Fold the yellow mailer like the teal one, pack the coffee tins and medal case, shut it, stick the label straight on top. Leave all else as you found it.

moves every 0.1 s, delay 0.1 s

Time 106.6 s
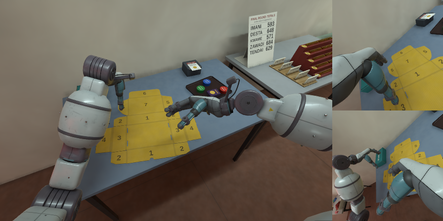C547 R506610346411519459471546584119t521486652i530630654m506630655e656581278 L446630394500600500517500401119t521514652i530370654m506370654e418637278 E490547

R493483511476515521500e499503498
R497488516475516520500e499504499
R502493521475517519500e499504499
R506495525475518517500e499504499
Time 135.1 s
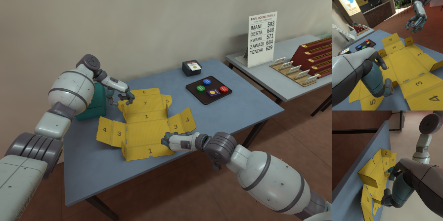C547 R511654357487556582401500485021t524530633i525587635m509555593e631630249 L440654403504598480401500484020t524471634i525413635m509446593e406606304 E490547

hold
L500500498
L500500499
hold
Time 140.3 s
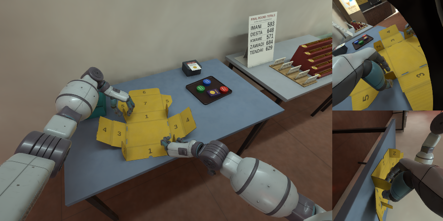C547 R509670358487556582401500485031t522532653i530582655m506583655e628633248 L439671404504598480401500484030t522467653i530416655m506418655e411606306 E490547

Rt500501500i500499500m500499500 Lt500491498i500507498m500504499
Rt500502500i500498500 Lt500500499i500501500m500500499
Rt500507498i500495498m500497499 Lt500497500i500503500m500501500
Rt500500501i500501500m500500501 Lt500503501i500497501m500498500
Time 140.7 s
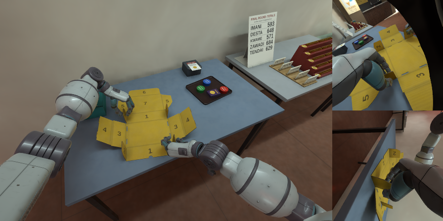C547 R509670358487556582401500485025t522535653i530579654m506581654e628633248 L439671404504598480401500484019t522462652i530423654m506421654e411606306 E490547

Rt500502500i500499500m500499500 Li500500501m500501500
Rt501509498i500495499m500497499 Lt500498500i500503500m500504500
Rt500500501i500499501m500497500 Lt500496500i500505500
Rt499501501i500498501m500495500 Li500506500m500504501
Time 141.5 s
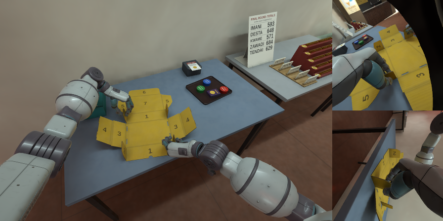C547 R509670358487556582401500485012t522541653i530574655m506574654e628633248 L439671404504598480401500484011t522459653i530429655m506427654e411606306 E490547

Rt500504500i500494500m500495500 Lt499497501i500506500m500505500
Rt500505500i500494500m500495500 Lt500497501m500505500
Rt500503500i500498499m500495500 Lt500496500m500504500
Rt501510497i500492497m500498499 Lt500498499i500502499m500500499
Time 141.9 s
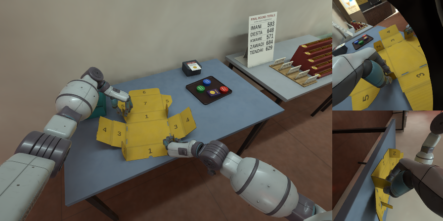C547 R509670358487556582401500485002t522546654i530567655m506568655e628633248 L439671404504598480401500484002t521456654i530434655m506433655e411606306 E490547

Rt502521492i499485494m500496497 L500501500t501486495i500509496m500503497
Rt504530487i499479491m501493495 Lt503476491i499516493m501507496
Rt503528487 Lt504470488i499520491m501509496
Rt503529487i498478490m501491495 Lm501509496
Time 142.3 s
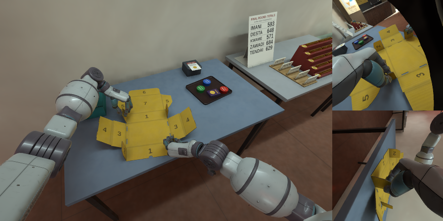C547 R509670358487556582401500485000t522548653i531566655m506566654e628633248 L439671404504598480401500484000t521454653i530436654m506434653e411606306 E490547

Rm500491496 Li500520491
Rt502529488 Li503520491
hold
hold
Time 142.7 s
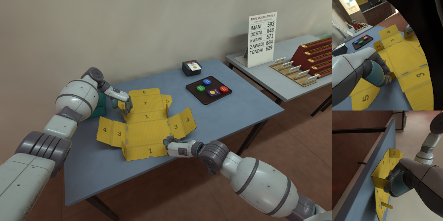C547 R509670358487556582401500485000t522549653i530566655m506566654e628633248 L439671404504598480401501484000t522453653i530436654m506435654e411607306 E490547

hold
R501501500
R500501501499500500500 L500501499501500501500
R499500505492500499500e498499515 L501501495507500502500
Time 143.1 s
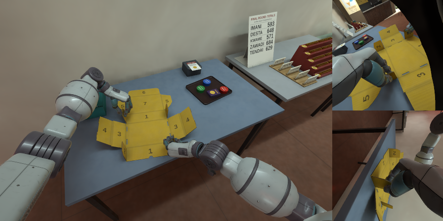C547 R509670358487556582401500485000t522548653i530566655m506566654e629633248 L439671404504598480401500484000t523454653i533437654m506435653e411607306 E490547

R499499510486500497500e497497529 L502500490514500502500
R499499513482500496500e495494537 L501501486518500502500t501471487i496519491e471534456
R498501515481501497500e492494539 L501502485518501503500e474530456
R498502517481501497500e490494540 L502504485518501503500
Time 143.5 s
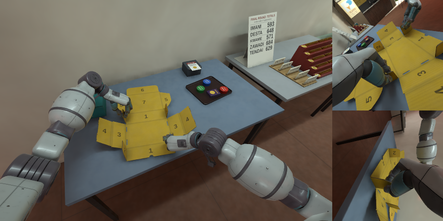C547 R509669362489572569401500484000t521548653i530565655m506566654e628631259 L439671401499600501401500484000t523453653i530436654m506436653e402617294 E490547

R499502515481500497500e488496538 L503504487518500502500
R499503514483500497500e487497532 L502504488515500502500
R498504512486500497500 L501504490512501501500
R498503512488501498500 L500503493511501501500t503473489i501522491m500507497
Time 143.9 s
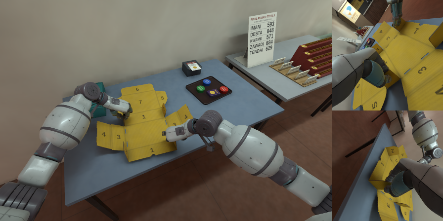C547 R508669365492587549401500484000t520548653i530564654m506567654e624629273 L440670396495597525401499484000t521453652i528435655m506436653e395628277 E490547

R499505512488501498500 L501504492510501501500
R499507515487501498500t507529487i499481491 L502506488512501502500
R498509518485501497500t505529487i499480491 L503508485514500502500
R497512519484500497500 L503510484514500502500
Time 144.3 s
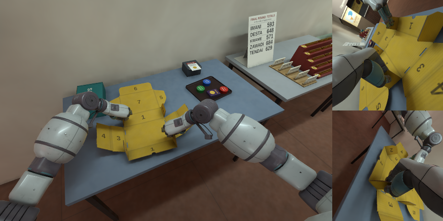C547 R507669370494594534401500484000t519548653i530563654m506568654e619627283 L440671393493591541401500484000t520453652i526435655m505436654e391633266 E490547

R497515519485500497500 L503513484513501502500i503523490m501507496
R498518519486501497500 L503517484512501502500i503521490m501507495
R498520517486501497500 L503521484511501502500
R499521515487500497500 L503524485511501502500
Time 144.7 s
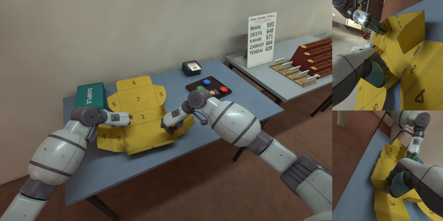C547 R506671377497599513401499484000t517548652i529563654m505568654e610626295 L441672388490580559401500484000t516452652i529434656m506435654e389638252 E490547

R499522513487500497500 L502525488510501502500
R500522510488500497500 L501527490509501502500
R500520508489500498500 L500526493509501502500
R501516504493500498500 L500523496512501503500
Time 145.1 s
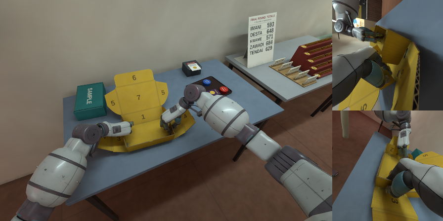C547 R505676381500600495401499485000t515549652i529564655m505568655e600625304 L443677383488569572401501483000t515451651i531433655m506435653e389643238 E490547

L499514500514501503500
L500503501510501502500t509478491i498511494m501513494
Lt509477490m501513494
Li497511495
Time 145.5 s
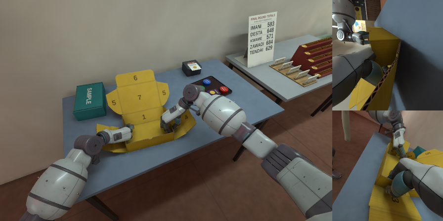C547 R506678380501600491401500485000t516549652i529564655m506568655e597625305 L442679382487558580401500483000t516448651i532447650m505431655e390645229 E490547

Lt508478491i496505498
hold
L501507499i497507496m501514493
L501508499t509478491i498510495m502515493
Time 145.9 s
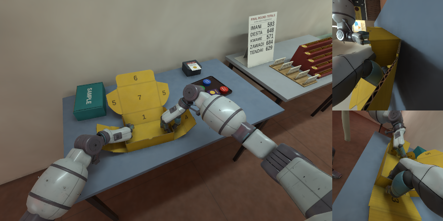C547 R506678380501600491401500485000t516549652i529564655m506568655e597625305 L442680382487559580401500483000t515447650i530446651m505430656e390645230 E490547

L500509498
L500510498i497506497
Lt508478491i497507497e502502494
Li497507496m500515493
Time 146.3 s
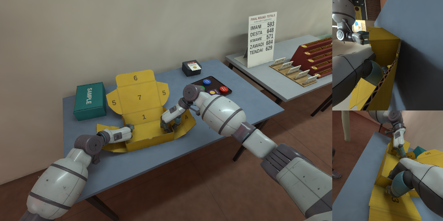C547 R506678380501600491401500485000t516549652i529564655m506568655e597625305 L442680382487558580401500483000t516446650i531448650m507430656e390645230 E490547

Lt509478491
hold
hold
L500511499
L500512499
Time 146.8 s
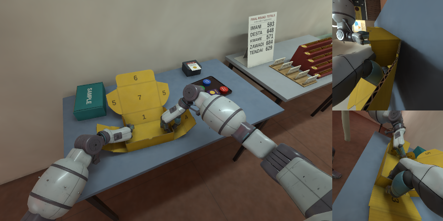C547 R506678380501600491401500485000t516549652i529564655m506568655e597625305 L442680382487559580401500483000t516446650i532450650m506430656e391645230 E490547

hold
hold
L500513499
L500515499
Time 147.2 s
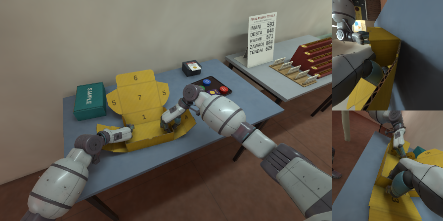C547 R506678380501600491401500485000t516549652i529564655m506568655e597625305 L442680382487559580401500483000t516446650i532450650m506430656e391645230 E490547

Rt507528489
hold
hold
hold
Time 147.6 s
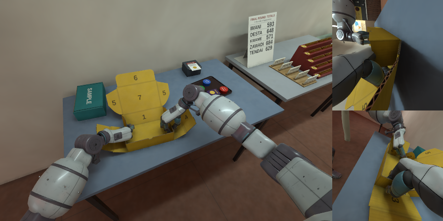C547 R505679381501600491401500485000t516549652i529564655m506568655e597625305 L442680382487560579401501484000t516446650i532450650m506430656e391645231 E490547

hold
R500502501 L499511499
R500501501t506522492i500485494m501492496 L499508499
Rt502507498i500495498m500497499
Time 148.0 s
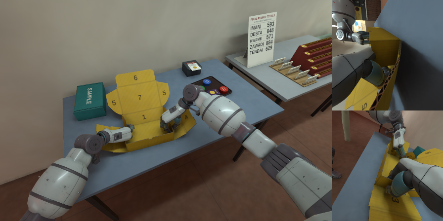C547 R505678380501600491401500485000t516549652i529564655m506568655e597625305 L442680382487560579401501484000t516446650i532450650m506430656e391645230 E490547

R501501501t500499500i499500500m500501500
Ri499501500
Rt500499500
Ri500500499m500501500
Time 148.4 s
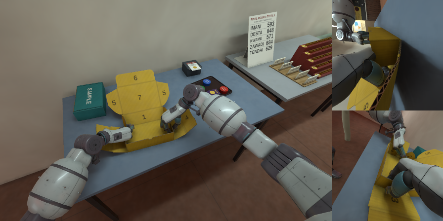C547 R506678380501600491401500485000t516547652i529566655m506570655e597625305 L442680382487559580401500484000t516446650i532450650m506429657e391645230 E490547

Rt500497499i500502499m500503499
Rt502493500i499508499m500506499
Rt504492500i500510499m500505499
Rt506492501i500507500m500503500
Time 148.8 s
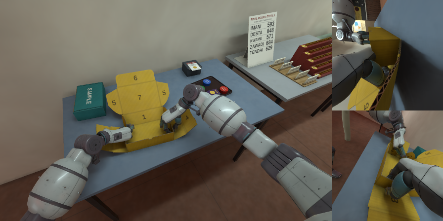C547 R506678380501600491401500485008t517544652i529571654m506574654e597625305 L442680382487559580401500484000t516446650i532450650m506429657e391645230 E490547

R499500500t506492501m500501500
R500492500503499501500t505490501i500504501m500504500
R501483502506497501500t502489501i500507500m500508500
R501480505507497502500t499492500i500509500m500510500
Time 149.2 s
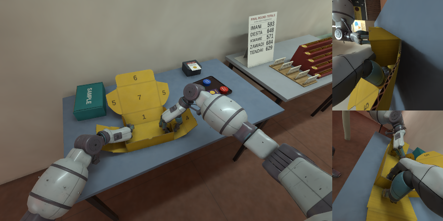C547 R506675380501600495401500483023t523534653i529577655m505577654e598625304 L442680382487559580401500484000t516446650i532450650m506429657e391645230 E490547

R499482508507497502500t498498500
R497488513506497502500t498501500
R496492518506497501500
R495497521507497501500
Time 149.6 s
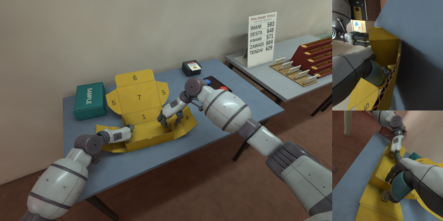C547 R505668385498600505402499479036t522529653i530585654m505586654e600623305 L442680382487559580401500484000t516446650i532450650m506429657e390645230 E490547

R493500521507497502500
R493502520507497502500
R494503521507497501500
R493503521507497501500
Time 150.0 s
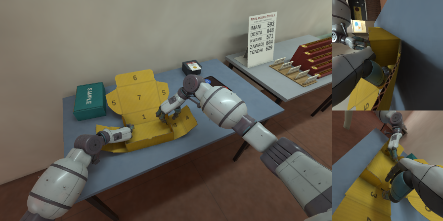C547 R503667395495599516403499474035t521530653i530585654m505586654e597622308 L442680382487559580401500484000t516446650i532450650m506429657e391645230 E490547

R493504519507497502500
R496504512
R499502504502500500500
hold
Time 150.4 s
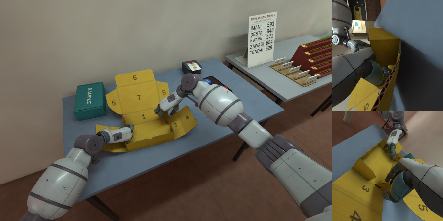C547 R500668401493597523404500471035t521530653i530585654m505586654e593621311 L442680382487559580401500484000t516445650i532450650m506429657e391645230 E490547

R500501500
hold
hold
R499502501
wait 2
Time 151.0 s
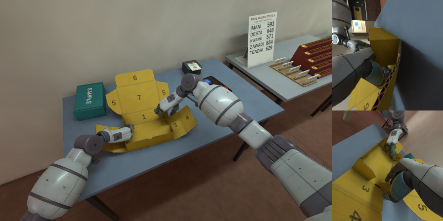C547 R500669401493597523404500471035t521530653i530585654m505586654e593621311 L442680382487559580401500484000t516446650i532450650m506429657e391645230 E490547

hold
R498501502498500500500t500504500i500497500m500497500 Lt509474488i497508496m501518491
R497501502496499499500t500506500i500496500m500495500 Lt510472487
Ri500496500 Li497510495
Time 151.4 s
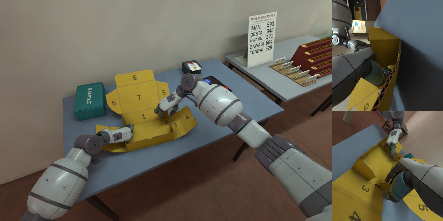C547 R500669402493597521404500471032t521532653i530584654m505585654e592621311 L442680382487559580401500484000t515445650i530449650m506429657e390645230 E490547

Rt500505500i500496500m500495500 Li499513493
Rt500504500i500496500m500495500 Li500514492
R500501501t500504500i500496500m500495500 Lt511472487m502519491
Rt500504500i500496500m500495500
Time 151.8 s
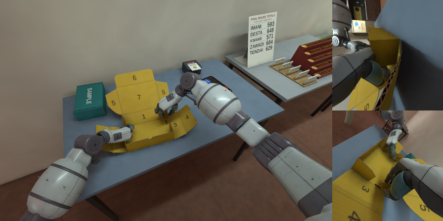C547 R500669402494598520404500470021t522538653i529579654m505578654e591621312 L442680382487559580401500484000t514445650i529450650m505429657e390645230 E490547

Rt500504500i500496500m500495500 Li499512493
Rt500504500i500496500m500495500
Rt500504500i500495500m500495500
Rt499504500i500495500m500495500
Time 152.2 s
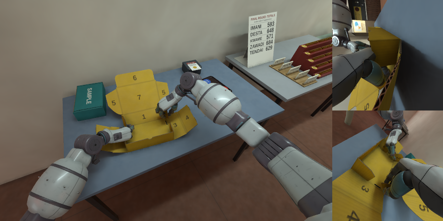C547 R500669402494598520404500470011t522542653i529574654m506572654e591621312 L442680382487559580401500484000t514445650i529450650m507429657e391645230 E490547

Rt499504500i500495500m500495500
Rt500504500i500495500m500495500
Rt500505500i500495500m500496500
Rt500501500i500499500m500499500
